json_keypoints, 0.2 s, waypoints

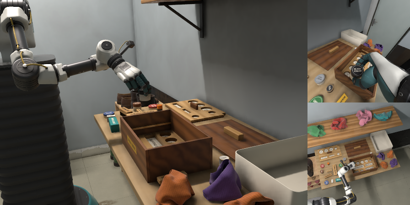R 447 -539 197, 42 -5 -91, 17 -98 13, 38, tips 15 21 124, 24 74 125, 6 73 125, -10 42 56, -22 42 51. Base. Camera 103 -1637 476, 32 91 -27, 94 -34 -6
{"arm": {"points": [396.5, -533.8, 306.3, 441.9, -511.0, 193.8, 451.4, -567.5, 201.0], "thumb": [14.9, 20.5, 124.1], "index": [23.6, 73.7, 125.4], "middle": [6.0, 72.8, 125.0], "ring": [-10.4, 42.5, 56.0], "little": [-22.1, 41.6, 50.7]}, "base": [0.0, 0.0, 0.000]}

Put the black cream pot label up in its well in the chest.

{"arm": {"points": [408.7, -554.7, 302.7, 453.0, -531.6, 191.4, 466.5, -572.3, 196.8], "thumb": [16.0, 33.8, 121.8], "index": [22.8, 66.6, 124.3], "middle": [6.0, 66.9, 123.5], "ring": [-10.6, 42.7, 55.8], "little": [-21.8, 41.6, 50.6]}, "base": [0.0, -0.1, 0.000]}
